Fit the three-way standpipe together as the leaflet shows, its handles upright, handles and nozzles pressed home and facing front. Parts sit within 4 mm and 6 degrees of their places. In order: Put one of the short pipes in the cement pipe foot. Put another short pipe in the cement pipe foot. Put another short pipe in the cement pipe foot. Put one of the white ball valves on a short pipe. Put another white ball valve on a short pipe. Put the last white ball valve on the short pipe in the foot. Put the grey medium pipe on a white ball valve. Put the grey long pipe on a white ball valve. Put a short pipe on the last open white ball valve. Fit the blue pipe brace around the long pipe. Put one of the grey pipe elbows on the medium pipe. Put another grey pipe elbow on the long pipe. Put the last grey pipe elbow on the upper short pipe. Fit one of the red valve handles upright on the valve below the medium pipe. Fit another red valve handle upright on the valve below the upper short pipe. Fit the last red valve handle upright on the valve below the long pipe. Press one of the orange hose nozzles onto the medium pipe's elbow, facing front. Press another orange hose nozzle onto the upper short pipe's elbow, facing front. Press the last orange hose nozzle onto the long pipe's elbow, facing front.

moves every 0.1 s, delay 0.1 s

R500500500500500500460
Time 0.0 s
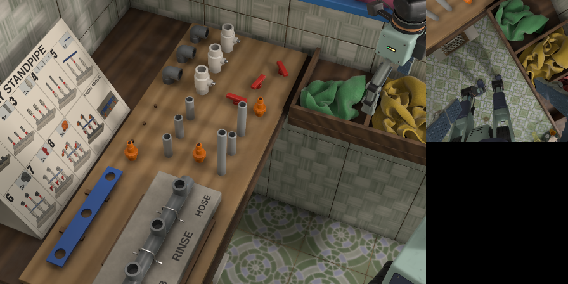C551 R597724463500600500565500576138e617601395

R490500500501500501460
R474500501502500503460
R459500501504500505500
R448500502505499506500
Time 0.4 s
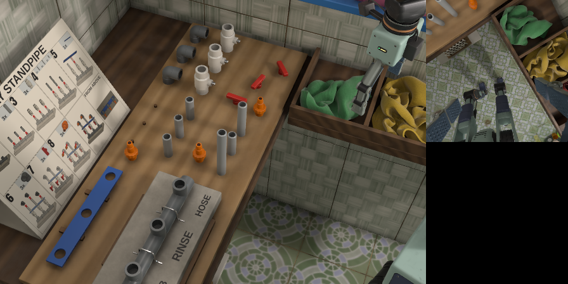C551 R590724463498600502565500576138e616601396

R445501503505499506500
R443502503504499506460
R443503504504500506460
R444504504504500506460
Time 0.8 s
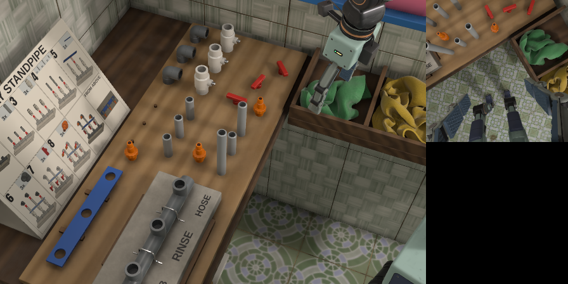C551 R563725465489599510564499577095e609602400

R444506505503500506460
R445507506503499505460
R445508506503499505472
R444511505503500505500
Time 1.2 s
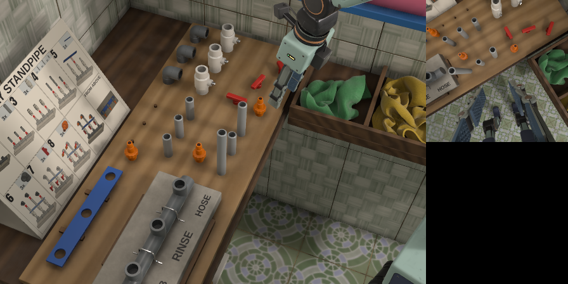C551 R541727468484598514564500577044e602605406

R446515503503500505500
R447519502504500505500
R449522501504500504500
R449525500504499504500
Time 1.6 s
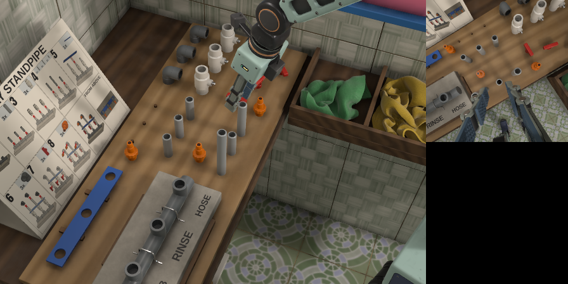C551 R515735469477596519564500577038e584613414

R452527499504499505500
R454528498504500505500
R455531497503500505500
R457532497503500505500
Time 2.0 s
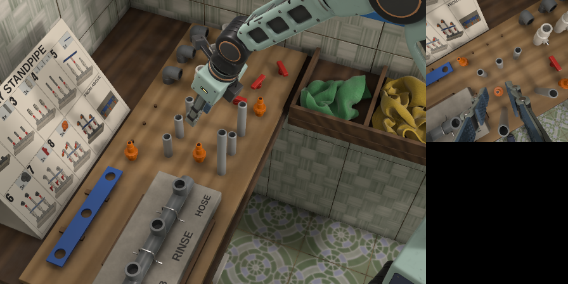C551 R497746469472593523563500578038e572620415

R464527498503500504500
R474520498503499503500
R487511499
R496504500
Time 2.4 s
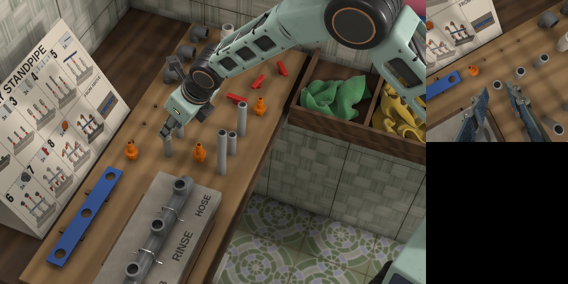C551 R483757467468591526562500578038e559631415

hold
hold
hold
R500500500
R499502501
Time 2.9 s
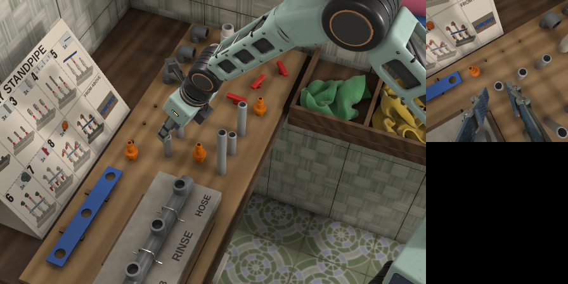C551 R482757468467591526562500578038e558632415

R498510504500500501500
R497519506
R495524506
R494524504501500500500
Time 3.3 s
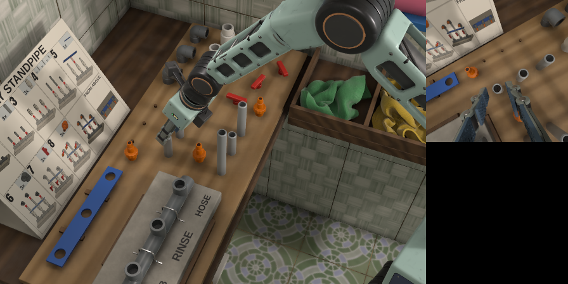C551 R481763469467591526562500578038e556635417

R496519503
R497512502
R499505502
hold
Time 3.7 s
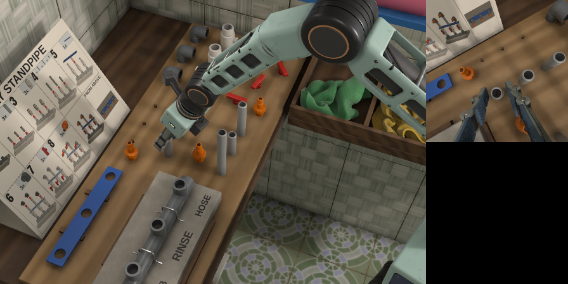C551 R480770471467590527562500578038e552642419

R500500500
R500500499500500500462
hold
R500499500
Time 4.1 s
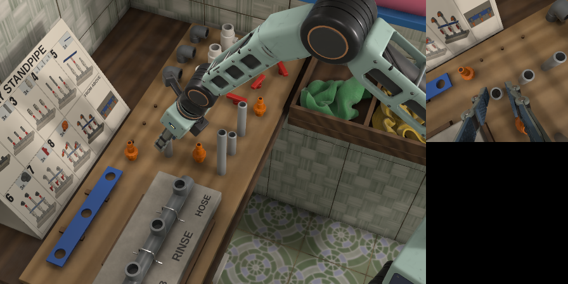C551 R479770471467590527562500578032e552642419

hold
hold
hold
hold
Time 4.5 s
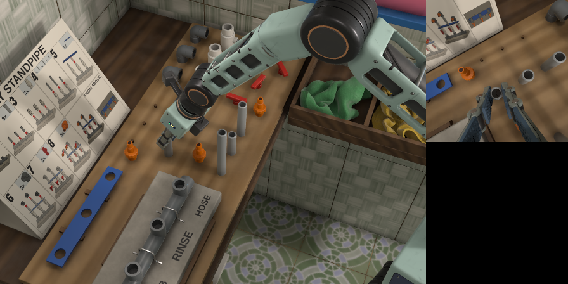C551 R480770471467590527562500578020e552642419

hold
R500486500
R499470498
R497460490500497500500
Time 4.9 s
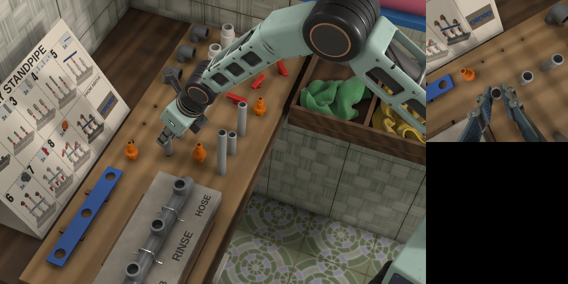C551 R479763471466590527562500578020e554638417

R494461479500493500500
R491469466500491500500
R490477454500490500500
R490484447500490500500
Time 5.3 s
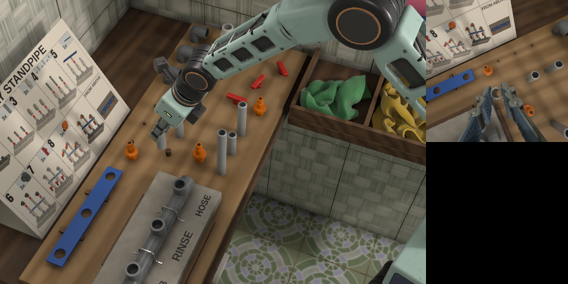C551 R476751460464590524554500584020e559630413

R492488445500491499500
R493491446499492499500
R494492444499493500500
R495493446500493500500
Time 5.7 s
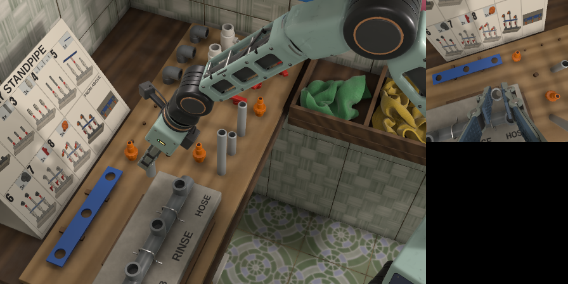C551 R472745436461590518542500591020e561624402

R495493445500493500500
R495492444500493500500
R495493445499493500500
R495493444499493500500
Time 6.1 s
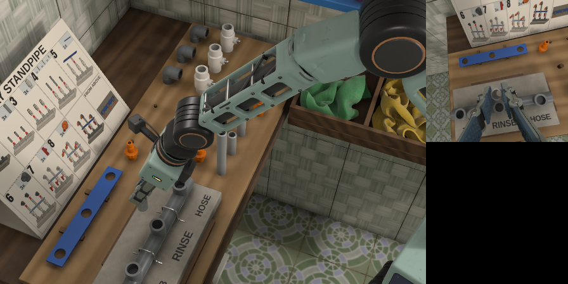C551 R470742412459590514533500595020e563621390

R495494446500493500500
R495497449500494500500
R495502454500495500500
R497511473500497500500
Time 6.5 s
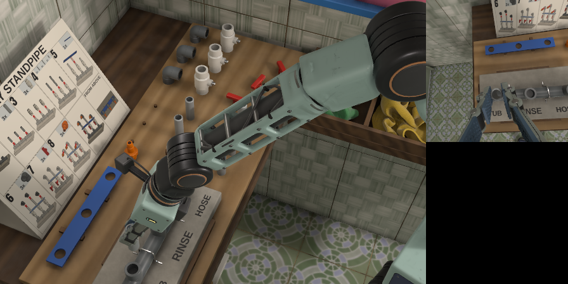C551 R467740389458590511524500597020e564620380

R498517490
R500514499
R500505501
hold
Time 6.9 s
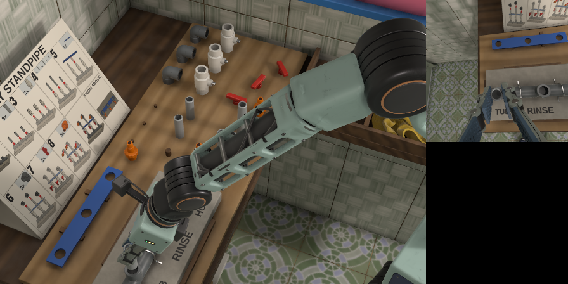C551 R466746384458590510522500598020e561623376

hold
R499504500500500499500
R499508499500500498500
R500510499
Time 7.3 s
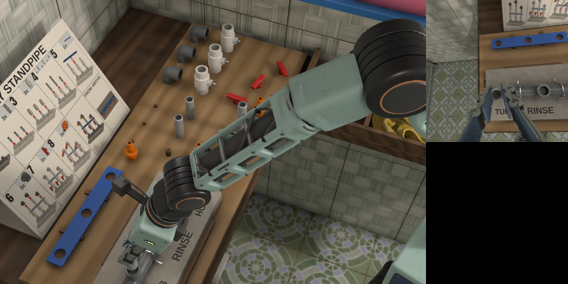C551 R466747384459591510522500598020e560624376

R500509500
R500509501
R500510501
R501511500
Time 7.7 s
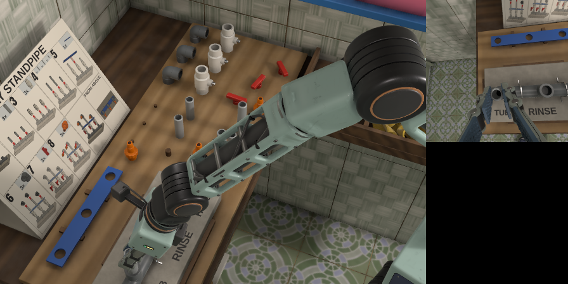C551 R466751384460591510522499598020e558626376

R500509500
R500506500
hold
hold
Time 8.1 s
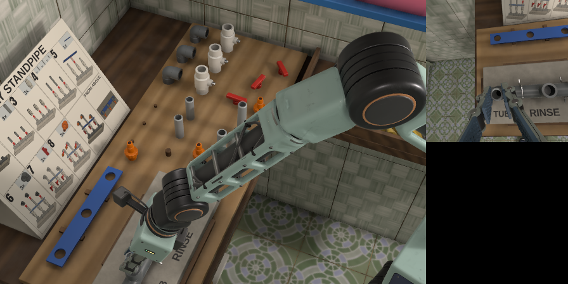C551 R466754384459591510522499598020e556628375

hold
R501500500500500500518
hold
hold
hold
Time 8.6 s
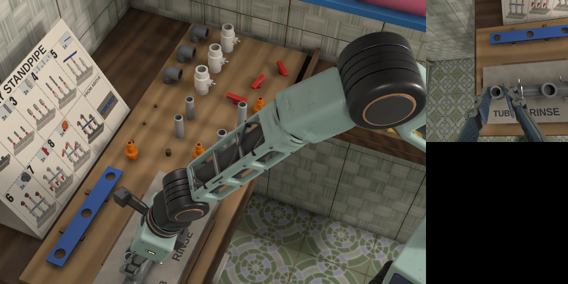C551 R466754384459591510522499598034e556628375

hold
hold
R499492500
R499477500
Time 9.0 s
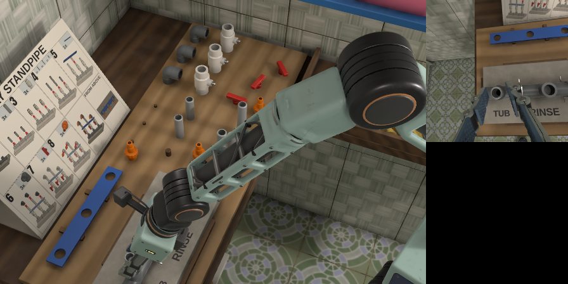C551 R466754384460591510522499598038e556628375

R501464504
R503457513
R506466527500501500500
R508484542500503500500
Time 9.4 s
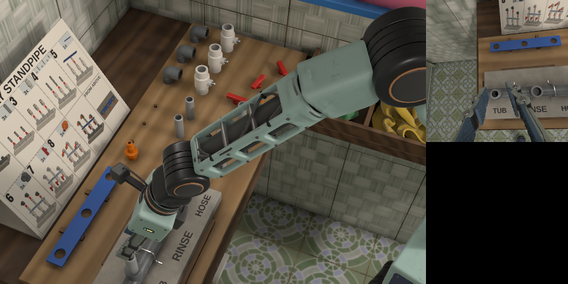C551 R467738388459591510522499598038e563621378

R510499552500504500500
R510506555500505500500
R511509554500505500500
R511510554500505500500
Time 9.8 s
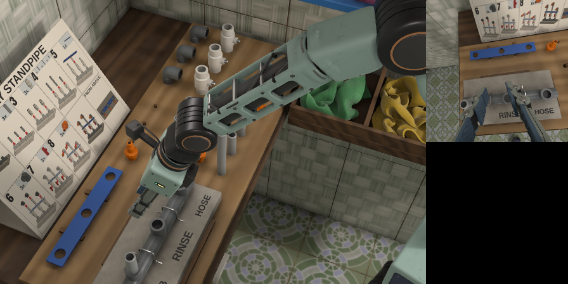C551 R472738410460591512528500596038e566618388

R511512554500504500500
R511512553500504500500
R511512551500503500500
R511512552500503500500
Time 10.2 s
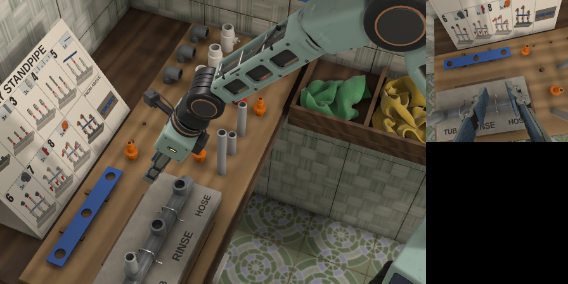C551 R478743436461591515534500594038e567620405

R511513553
R511513552500502500500
R512514553500502500500
R511513551
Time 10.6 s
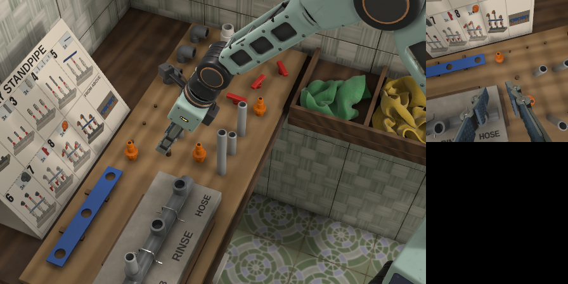C551 R483749456461591515537500593038e568624416

R511513551501502500500
R511513551
R509512541500501501500
R507509531
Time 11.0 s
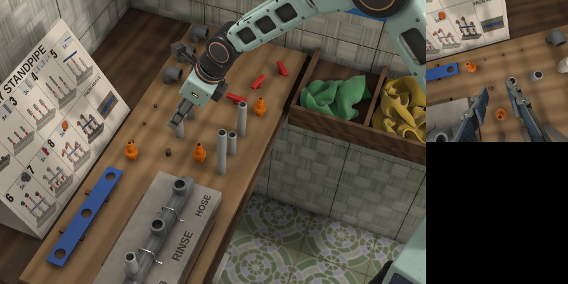C551 R488754478462591517539500592038e570631431

R504505518
R501501507
R500500501
hold
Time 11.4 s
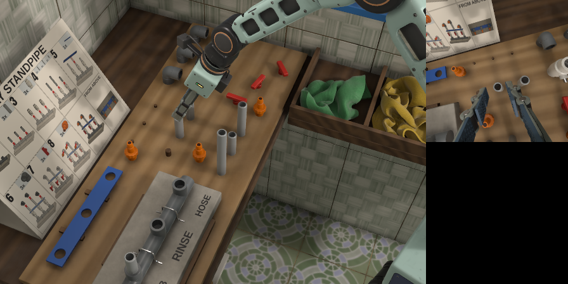C551 R489756484461591516539500592038e572635438

hold
R498510501500501500500
R496520502
R494526502
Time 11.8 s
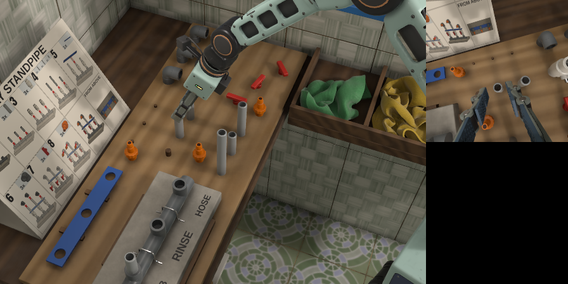C551 R488761484461591517540500592038e570638438

R494525503501500500500
R496520502
R497514501
hold
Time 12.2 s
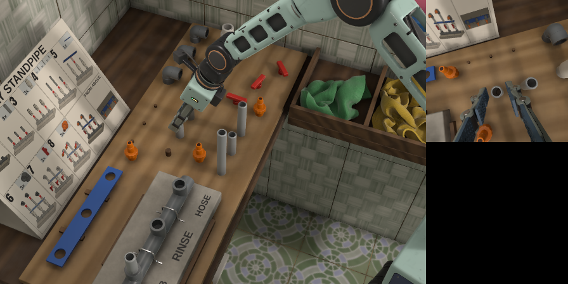C551 R487769485462591517540499592038e567643440

R500502500
hold
R500500500500500500462
hold
hold
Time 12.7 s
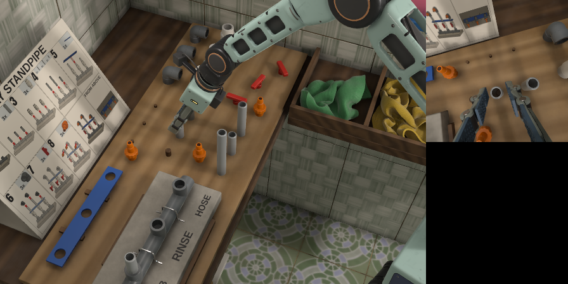C551 R486770486461591517540499592038e566644441

hold
hold
hold
hold
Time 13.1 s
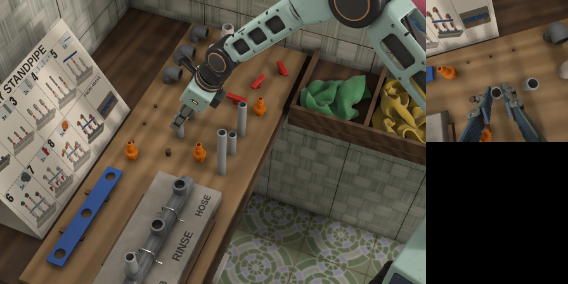C551 R486770486461591517540499592021e566644441

hold
R500486500
R500473499
R499464492
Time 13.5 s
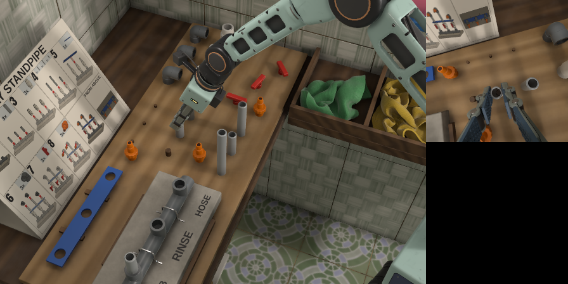C551 R486768486461590518540499592021e567643440

R497463483500499499500
R495467471500498499500
R494474460500497500500
R494481454500497500500
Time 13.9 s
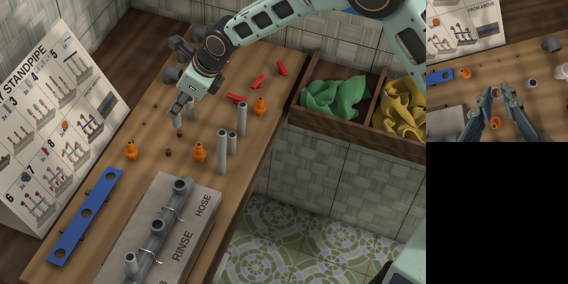C551 R485752479461591517538499592021e570632432

R494486452
R495489451499498499500
R495490450499498499500
R496491451500498500500
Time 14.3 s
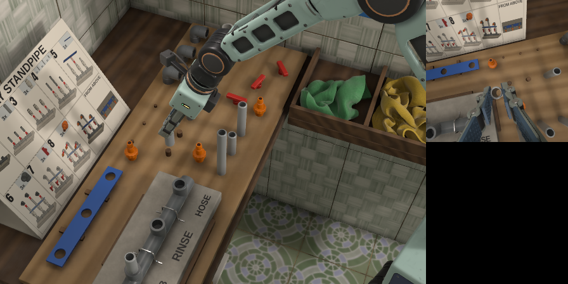C551 R482745458461591516535499594021e569624419

R496492450500498500500
R496493448
R496493450500498499500
R495493450
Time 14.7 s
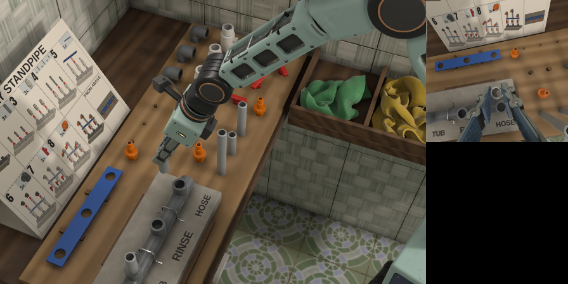C551 R480742436461591515533499594021e569619405

R496495450499498500500
R497500454
R498507462500499500500
R499514477
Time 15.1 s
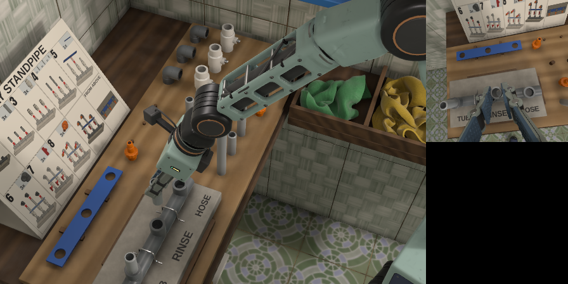C551 R478740415460591513531500595021e569617392

R499517492
R500511500
hold
hold
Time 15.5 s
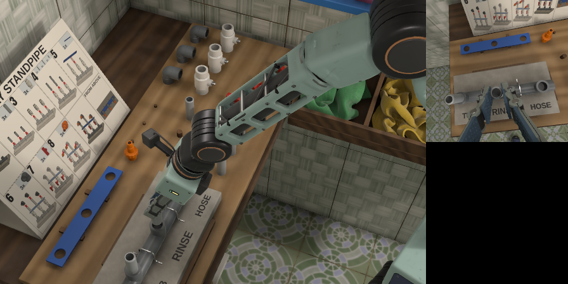C551 R477746409460591513530499595021e565619388

hold
R500504500500499500500
R500509500
R500510500
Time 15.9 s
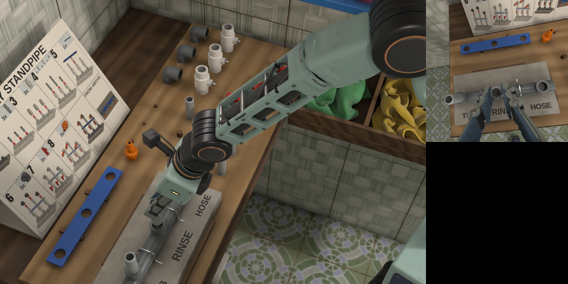C551 R477746409460591513530499596021e565619389

R499508500
R500509500
R500510500
R500510500
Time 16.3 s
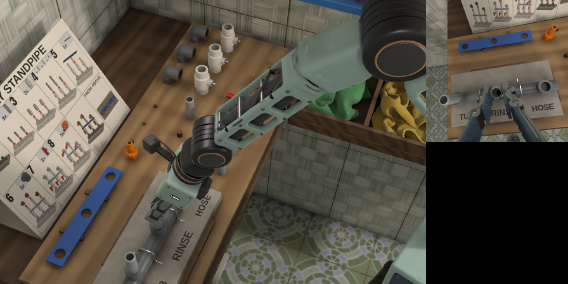C551 R477750409460591513529499596021e562621389

R500510500
hold
R500502500
hold
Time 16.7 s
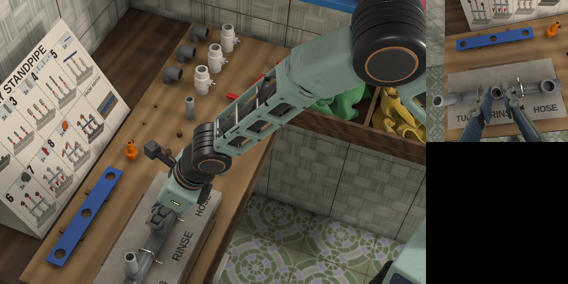C551 R477754409460591513529499596021e560623389

hold
R500500500500500500517
hold
hold
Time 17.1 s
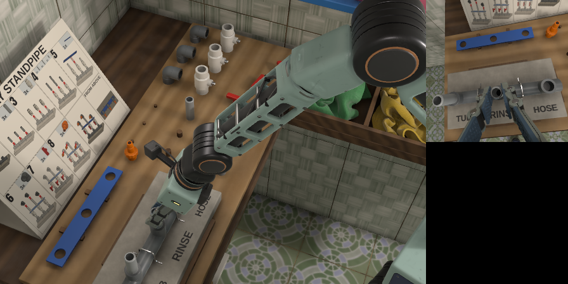C551 R477754409460591513529499596023e560623389

hold
hold
hold
R500492500
R500478500
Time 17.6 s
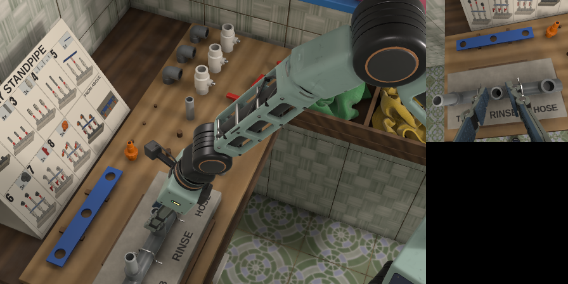C551 R477754409460591513529499596038e561622389

R502466506
R506462517500501500500
R510471531
R513485544500502500500
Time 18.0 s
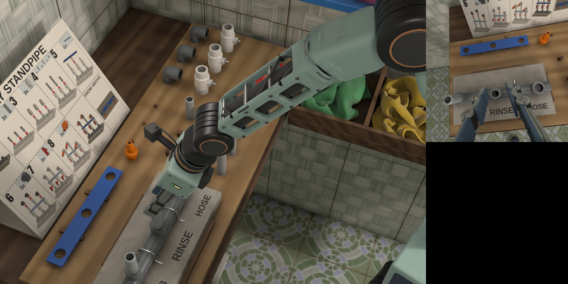C551 R478742412460591513530499595038e568617391

R514499552500503500500
R514505554500503500500
R513509554500503500500
R511511554500502500500
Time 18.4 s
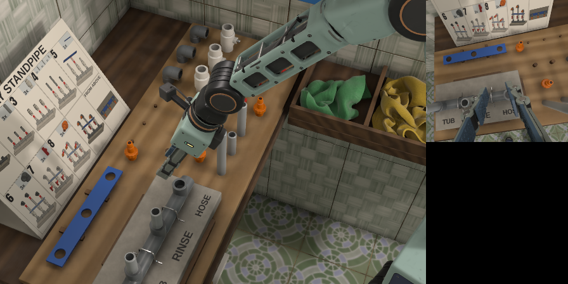C551 R485739433460591515533499594038e573615402

R509513552500502500500
R508513552500502500500
R508514553
R507514553500501500500
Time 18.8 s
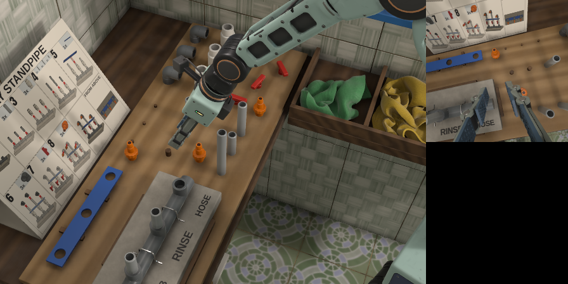C551 R490744456461591516536499593038e574620418

R507515553500502500500
R506515552
R506515551
R506514551500501501500
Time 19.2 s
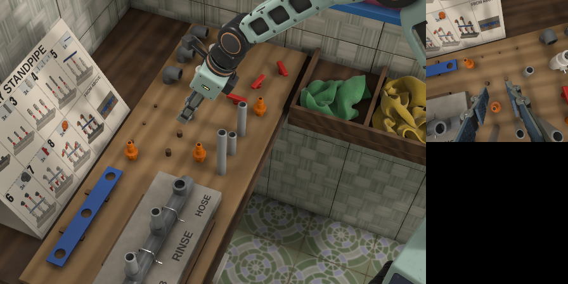C551 R493751479462591516538500593038e576628433

R506512543
R504509531501501500500
R502505518501501500500
R500502507
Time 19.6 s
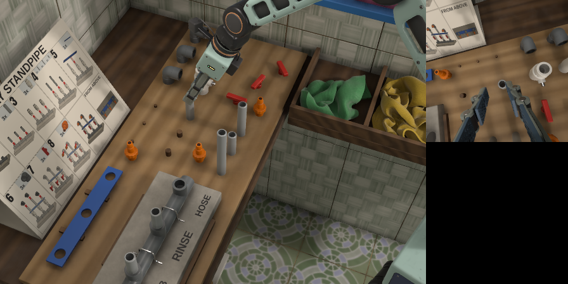C551 R496756497462591516539500592038e578638445

hold
hold
R500499500
hold
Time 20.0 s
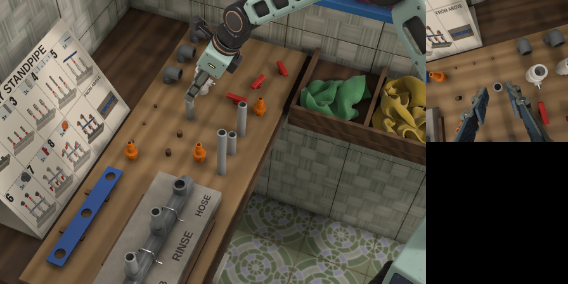C551 R496756499462591517539500592038e578639446

hold
hold
hold
R497510501
R495520502
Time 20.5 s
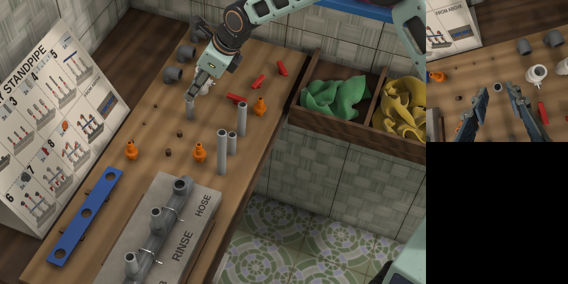C551 R496757499462591517539500592038e578638446

R494526502
R494525502
R495519502
R497513502
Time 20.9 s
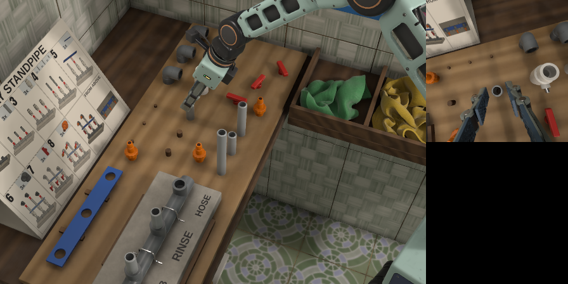C551 R493767500462591517539500592038e574646448

R499506501
hold
hold
R500500499500500501462
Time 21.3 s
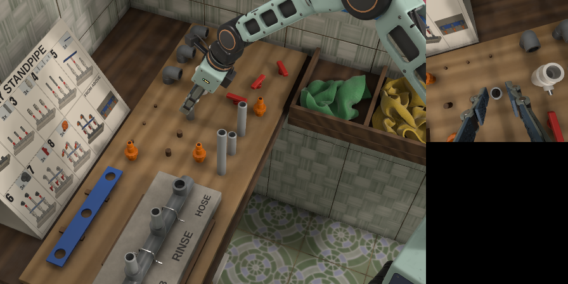C551 R493770501462591517539500592038e573648449

hold
hold
hold
hold
